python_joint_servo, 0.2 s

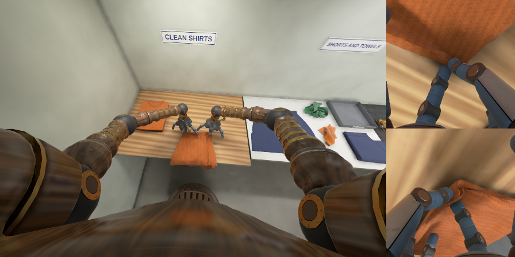R joints 22 62 -119 62 82 -55 -119, 650 -99 854, -11 5 -99, -97 22 12, 1, tips 0 -8 179, 115 0 177, -4 13 181, -116 0 177. L joints 29 51 -101 63 62 -68 30, 651 128 854, -11 -2 -99, -97 23 10, 0, tips 0 8 182, 116 0 177, 2 -10 184, -116 0 177. Torso joints 646. Base. Head 5 60. Camera 106 6 1873, 49 4 -87, 9 -100 0
right.servo_j([0.382, 1.076, -2.075, 1.087, 1.435, -0.958, -2.068])
right.gripper.move(0.001)
right.move_thumb(0.000, -0.008, 0.179)
right.move_index(0.115, 0.000, 0.177)
right.move_middle(-0.004, 0.013, 0.181)
right.move_ring(-0.116, 0.000, 0.177)
left.servo_j([0.507, 0.882, -1.768, 1.099, 1.091, -1.194, 0.524])
left.gripper.move(0.000)
left.move_thumb(0.000, 0.008, 0.182)
left.move_index(0.116, 0.000, 0.177)
left.move_middle(0.002, -0.010, 0.184)
left.move_ring(-0.116, 0.000, 0.177)
torso.move(0.646)
base.move(0.000, 0.000, 0.000)
head.move(0.086, 1.047)

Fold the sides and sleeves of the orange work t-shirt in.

right.servo_j([0.343, 1.054, -2.040, 0.993, 1.476, -0.979, -2.142])
right.gripper.move(0.000)
right.move_thumb(0.000, 0.017, 0.162)
right.move_middle(0.000, -0.027, 0.152)
left.servo_j([0.442, 0.882, -1.729, 0.997, 1.126, -1.191, 0.471])
left.move_thumb(0.000, -0.022, 0.161)
left.move_index(0.115, 0.000, 0.177)
left.move_middle(0.000, 0.035, 0.152)
left.move_ring(-0.115, 0.000, 0.177)
